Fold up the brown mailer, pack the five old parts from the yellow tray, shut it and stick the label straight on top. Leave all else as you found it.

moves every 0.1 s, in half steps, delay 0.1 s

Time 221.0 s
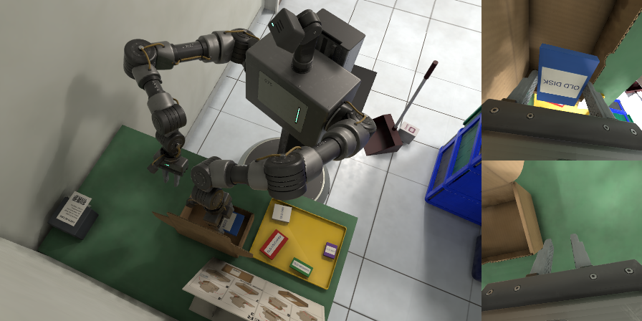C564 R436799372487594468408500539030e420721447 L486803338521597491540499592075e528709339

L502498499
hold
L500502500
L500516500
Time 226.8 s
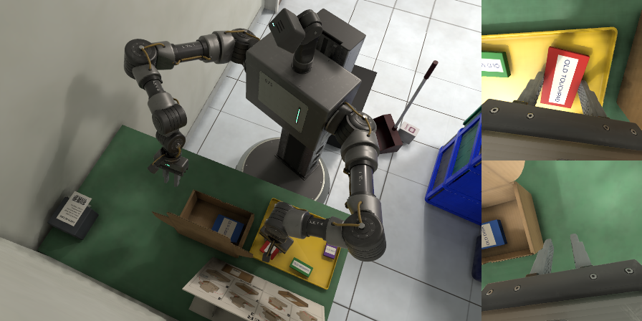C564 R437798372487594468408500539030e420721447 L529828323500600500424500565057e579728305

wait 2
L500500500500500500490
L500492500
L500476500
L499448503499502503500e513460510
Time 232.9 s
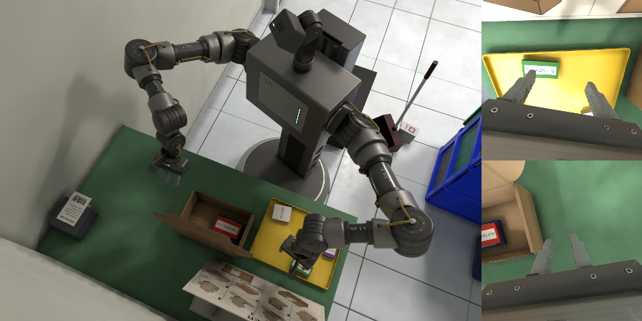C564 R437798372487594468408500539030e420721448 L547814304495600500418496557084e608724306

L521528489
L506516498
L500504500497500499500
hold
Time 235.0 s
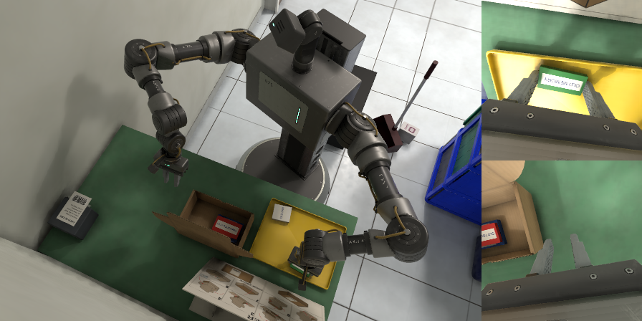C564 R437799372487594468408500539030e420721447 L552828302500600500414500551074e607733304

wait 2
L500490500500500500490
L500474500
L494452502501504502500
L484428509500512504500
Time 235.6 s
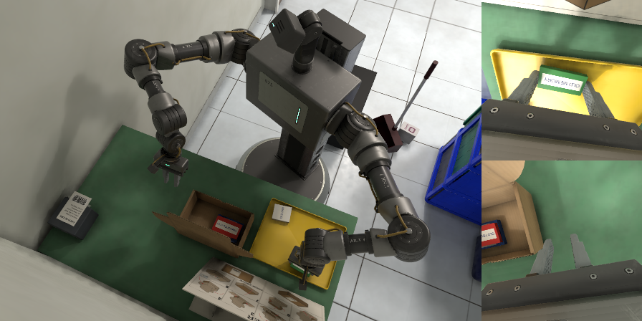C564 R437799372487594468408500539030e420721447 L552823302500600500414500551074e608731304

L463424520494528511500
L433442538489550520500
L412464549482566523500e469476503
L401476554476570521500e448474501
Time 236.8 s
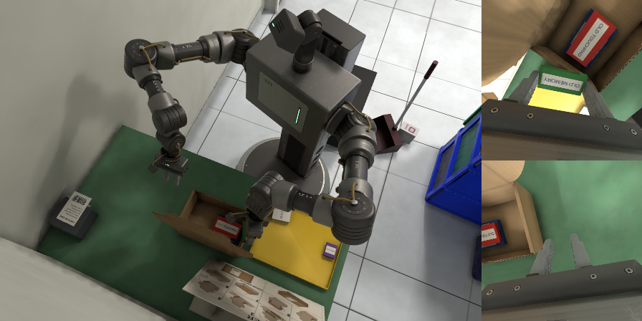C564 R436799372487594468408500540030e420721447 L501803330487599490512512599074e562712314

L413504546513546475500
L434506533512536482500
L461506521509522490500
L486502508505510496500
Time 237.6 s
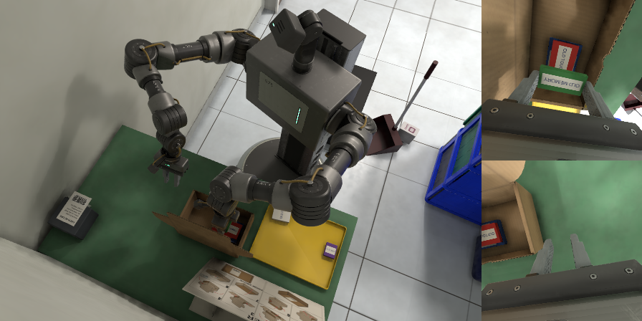C564 R437799372487594468408500539030e420721447 L486804338500600501540499592074e543713324

L500548500498500501500
L499574498
L499582498
L500568500
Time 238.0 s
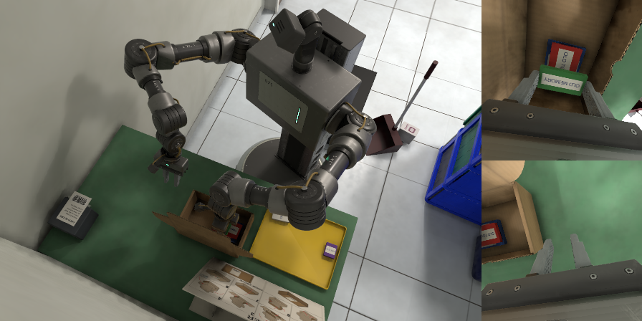C564 R437799372487594468408500539030e420721447 L486816337500600500540500592074e540721322

L501544502
L501518502
L503506501
hold
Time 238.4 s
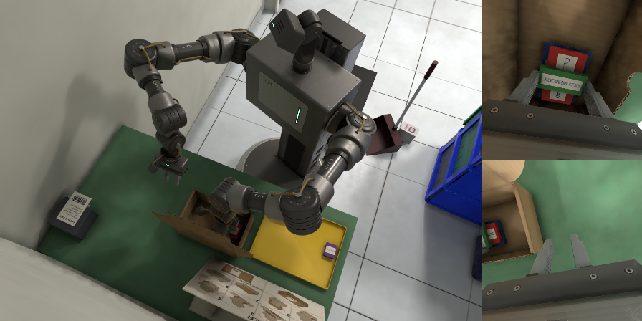C564 R437798372487594468408500539030e420721447 L486822338500600500540500592074e539725322

hold
L500502500499500498510
hold
hold
hold
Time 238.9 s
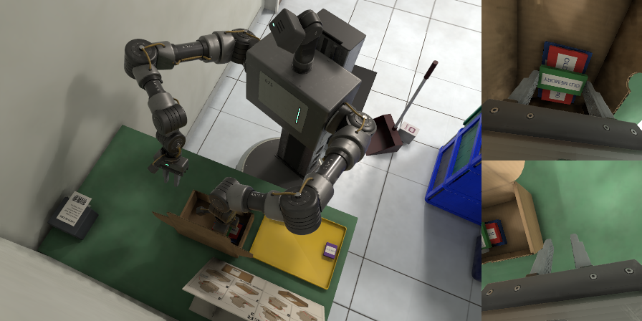C564 R437798372487594468408500539030e420721447 L486822338500600500540500592074e539725322

hold
hold
hold
hold
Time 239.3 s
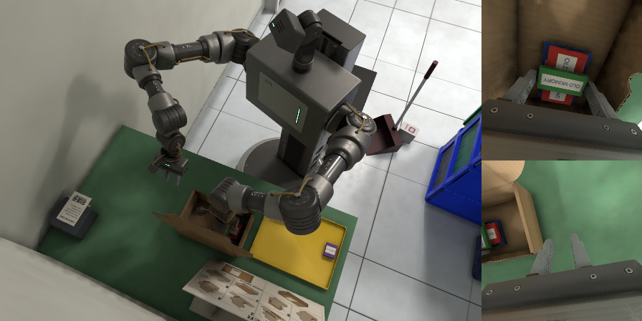C564 R436799372487594468408500539030e420721447 L486823338500600500540500592084e538725322

L500488500
L500468500
L502440499
L504414498
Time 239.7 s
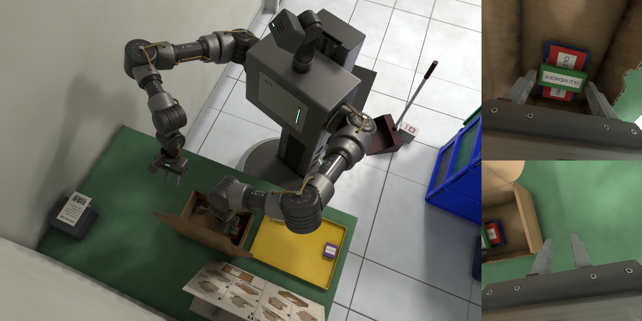C564 R436799372487594468408500539030e420721447 L486817338500600500540500592084e540721322

L525418493501500502500
L563450485502500506500e574460470
L596484476505500507500
L609502470505498507500
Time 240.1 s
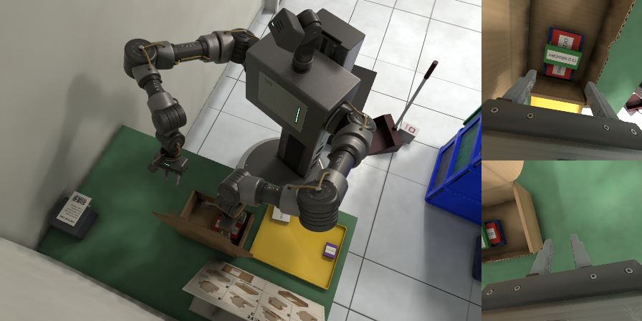C564 R436799372487594468408500539030e420721448 L497805335497600501540501592084e554713317

L614510470502498506500
L613512473502498506500
L613512473503500507500
L613512473505498507500e632520473
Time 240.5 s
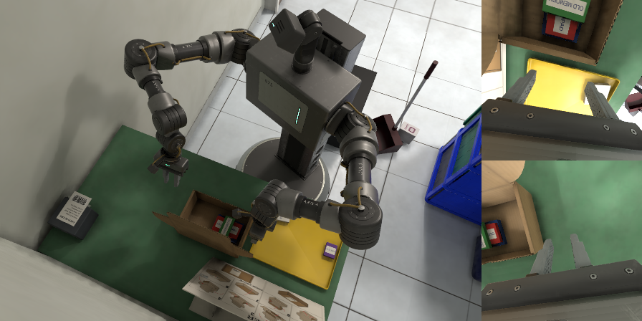C564 R436799372487594468408500539030e420721447 L520807330492600503539501592084e579716308

L614512472504498505500e634524481
L613512473502498506500e638528490
L612512471502500506500e646536500
L612510471503500507500
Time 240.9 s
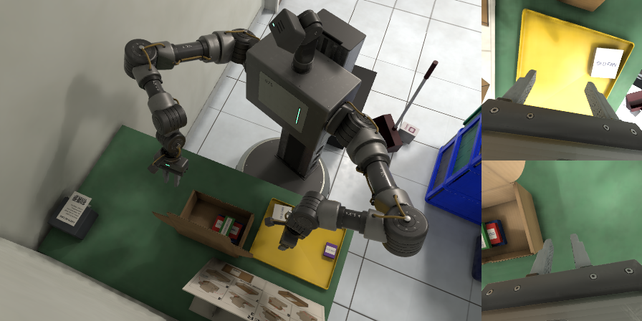C564 R437799372487594468408500539030e420721447 L543810324487599505538501593084e608722306

L612510471503498507500
L614512470502498506500
L613512473504498505500
L613512473504498505500
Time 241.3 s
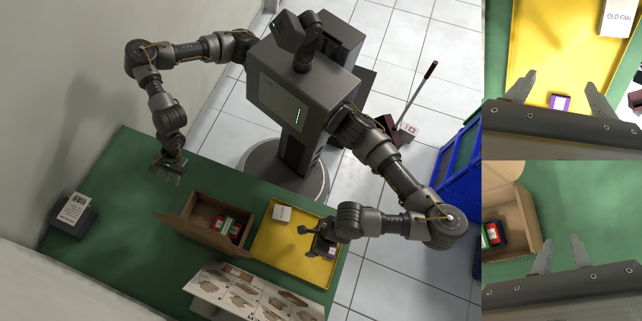C564 R437798372487594468408500539030e420721448 L566812319482598507537500593084e638736314

L593518477
L559528485501500502500
L527528493
L509516496
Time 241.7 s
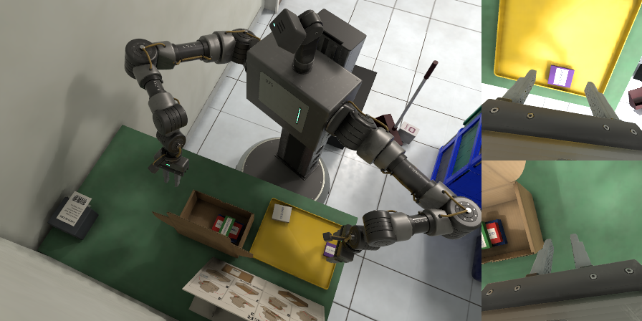C564 R437798372487594468408500539030e420721448 L580817316479597508537500593084e653748322

hold
hold
hold
L500504500500500500482
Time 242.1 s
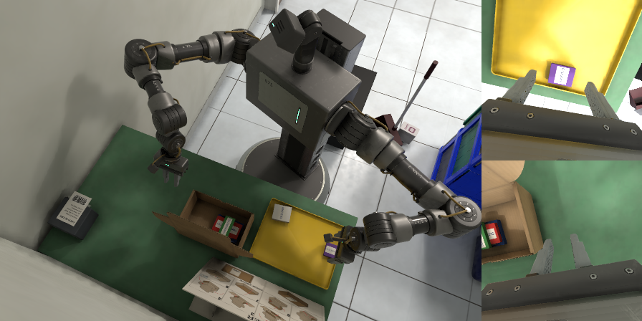C564 R437798372487594468408500539030e420721448 L580817316479598508537500593084e653748322

L498510501
L498516501
L499522503
L499528503
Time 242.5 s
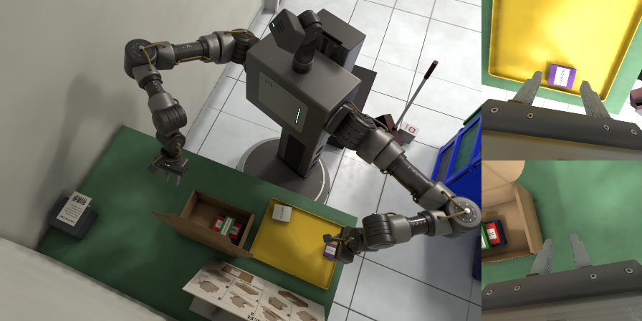C564 R437799372487594468408500539030e420721447 L580820316479598508537500593066e653748322

L500532500
L500530500
L500524500
L500514500
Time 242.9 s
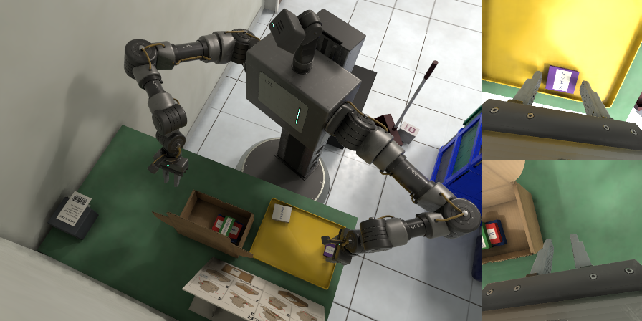C564 R437799372487594468408500539030e420721447 L580827316479598508537500593066e652749322

hold
hold
hold
L500498500500498500477
hold
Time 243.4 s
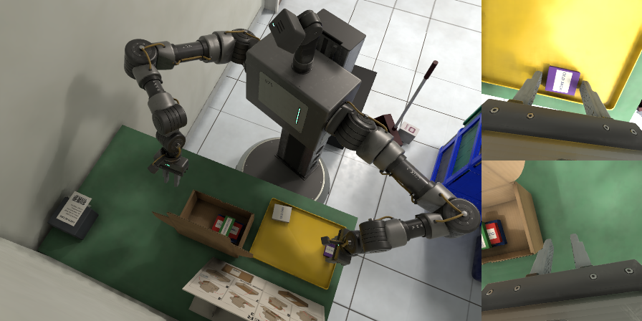C564 R437799372487594468408500539030e420721447 L580827316479598508536500593066e652749322

L500500500500500500500
hold
hold
hold
hold
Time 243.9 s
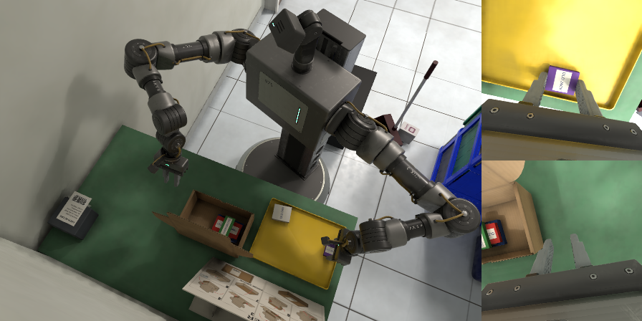C564 R437799372487594468408500539030e420721447 L580827316479598508536500593048e652749322

L500500500500500500490
L498490501
L498472501
L488450503503500501500
L471432508506500499500
L441434515508500499500
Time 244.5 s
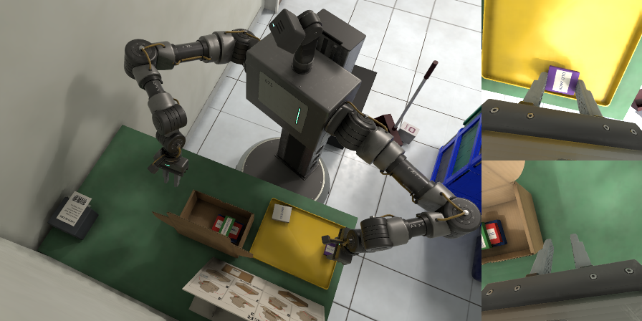C564 R437798372487594468408500539030e420721447 L578820316479597509536499593048e651747321

L409454522512498497500
L388474529514498496500
L382480530512500497500
L384478529506504499500
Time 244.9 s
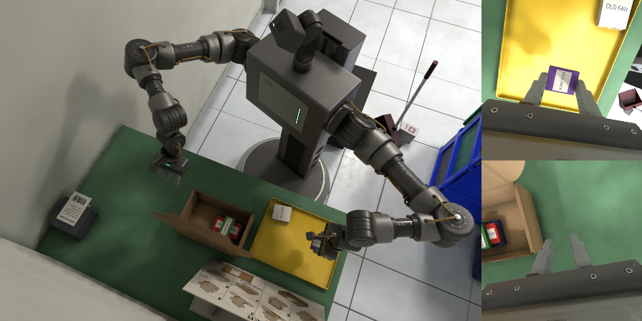C564 R436799372487594468408500540030e420721447 L560812321481597516535491593048e630734310

L385476531504504498500e376446471
L385476532500506500500
L384474533498506501500
L384474533497506503500
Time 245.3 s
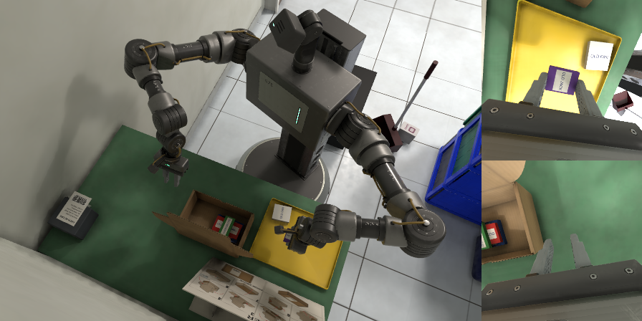C564 R437798372487594468408500539030e420721447 L536807326483597519538489592048e604724305

L383476531495504504500
L386482530493504505500
L384486529492502506500e384478520
L384494529492500506500e386480528
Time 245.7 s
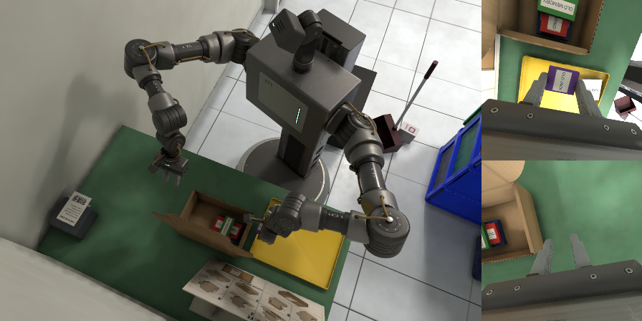C564 R437799372487594468408500539030e420721447 L513802332482597516541493591048e580719307

L383500527491498504500
L397504523493498503500
L419506515494498502500
L451506508496498502500
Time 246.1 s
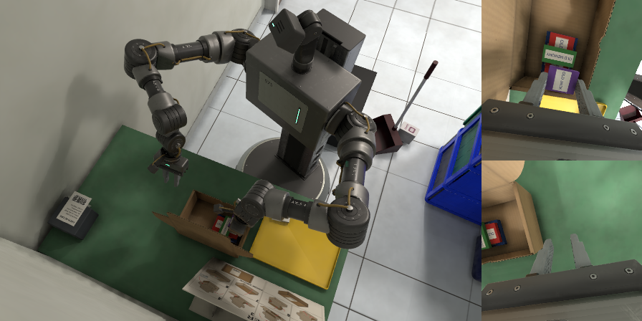C564 R436799372487594468408500540030e420721447 L490803337480597511541498591048e559718313

L479502502
hold
hold
hold
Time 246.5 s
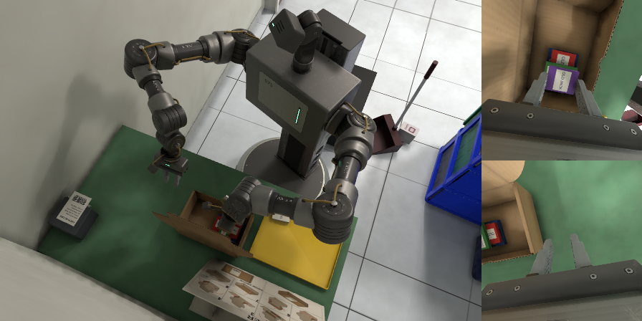C564 R437798372487594468408500539030e420721447 L486803338480597509540500592048e557718314

L502520499
L502542499
L502564499
L502572499
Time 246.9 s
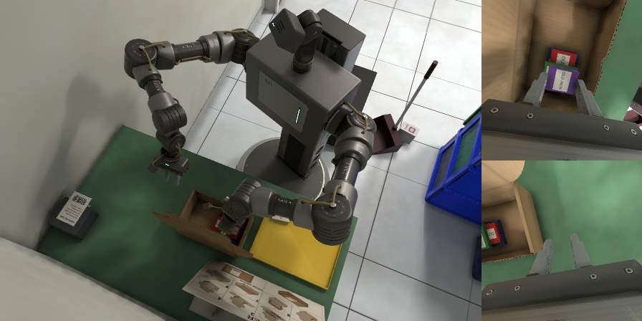C564 R437799372487594468408500539030e420721447 L486808338480597509540500592048e556723313

L502560499
L500538500
L500516500
hold
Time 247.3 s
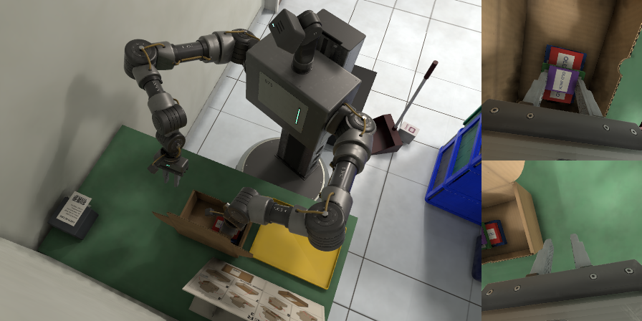C564 R437798372487594468408500539030e420721447 L486818337479597509540500592048e555729312

hold
L500508500499500498500
hold
hold
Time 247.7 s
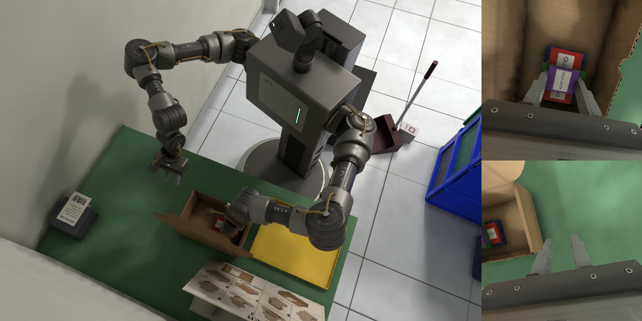C564 R437798372487594468408500539030e420721447 L486818337479597509540500592048e555729312

L502510499499500498529
hold
hold
L500506500
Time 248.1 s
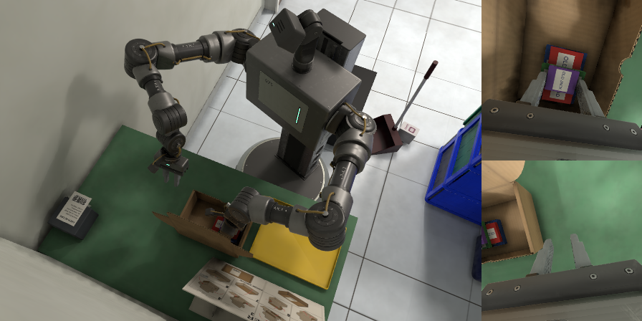C564 R437799372487594468408500539030e420721447 L486820337480597509540500592066e554729312

hold
hold
L500488500
L500472500
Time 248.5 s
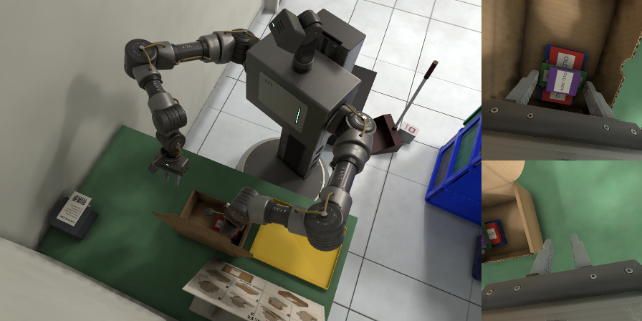C564 R437798372487594468408500539030e420721448 L486819337480598509540500592077e554729312

L502444499502496499500e513458505
L509418500502490499500
L527420501505472496500
L556454504511442486500
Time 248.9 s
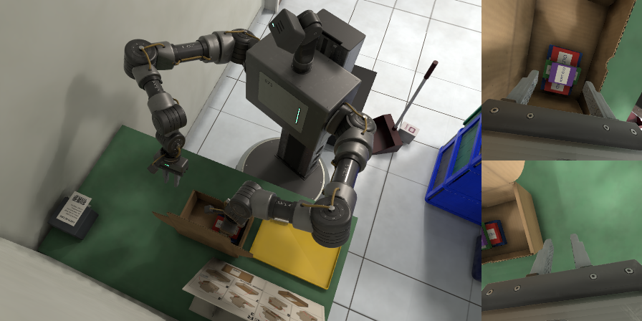C564 R436798372487594468408500539030e420721447 L488805338480598508532499595077e558720313

L580486509515418480500
L592502517516410476500e540498487
L598510525515408474500e543502483
L601518532516410476500e547510482
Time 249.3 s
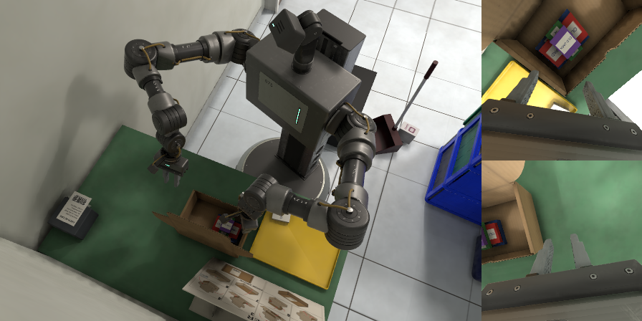C564 R437799372487594468408500539030e420721447 L506804341489599510471488595077e567719310

L603526531516410476500
L605534526517410475500
L601536522517410473500
L595534518512412468500
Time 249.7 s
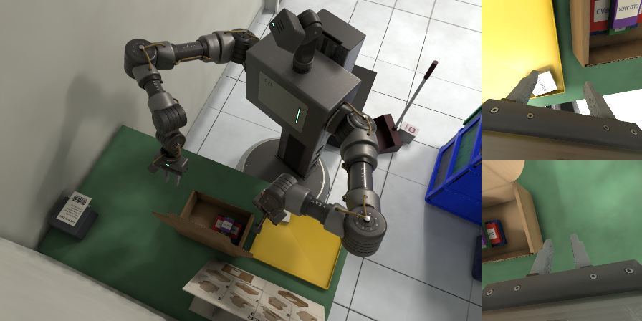C564 R437799372487594468408500539030e420721448 L526810347497599517419488557077e579725305

L576534515509428470500e534522487
L548538510504454479500
L522532506502480488500
L507518501500494496500
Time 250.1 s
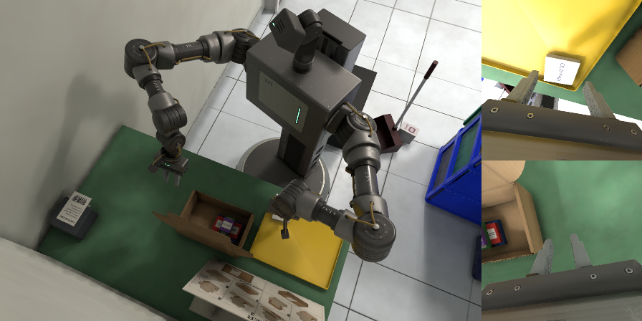C564 R437798372487594468408500539030e420721447 L537817349505598521403500524077e583729304

hold
hold
hold
L500510500500500500503
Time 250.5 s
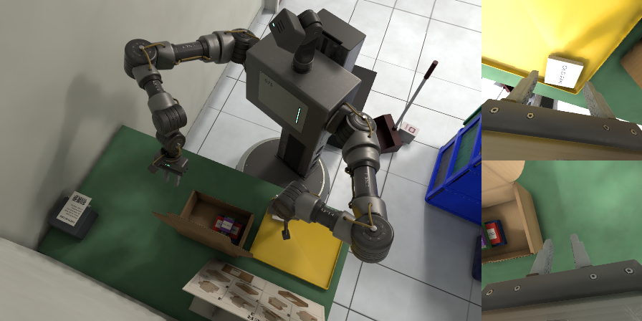C564 R437798372487594468408500539030e420721447 L538818349505598521403500524077e583730304

L500524500
L501534502
L501538502
L500534500
